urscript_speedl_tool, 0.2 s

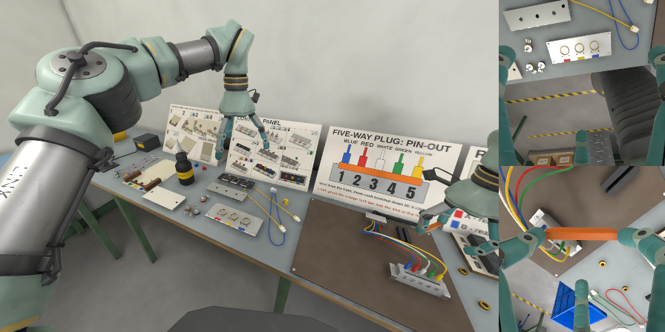R 482 371 273, -2 100 -1, 99 2 -16, 83, tips 0 -51 147, 43 26 147, -40 23 147. L -33 222 467, 0 100 0, 100 0 -9, 142, tips 0 82 147, 71 -41 147, -71 -41 147. Base. Camera 517, 0 54 84, 100 0 0

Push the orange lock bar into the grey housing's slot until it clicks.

speedl(in_tool([-0.174, -0.057, 0.008, 0.03, 0.00, 0.84]), a=5) # right
rq_move(133) # right
set_thumb([0.000, 0.009, 0.000]) # right
set_index([-0.009, -0.007, -0.002]) # right
set_middle([0.010, -0.003, 0.000]) # right
speedl(in_tool([0.000, 0.000, 0.000, 0.00, 0.00, 0.00]), a=5) # left
rq_move(0) # left
set_thumb([0.000, 0.000, 0.000]) # left
set_index([0.000, 0.000, 0.000]) # left
set_middle([0.000, 0.000, 0.000]) # left
set_base([0.000, 0.000, 0.00])
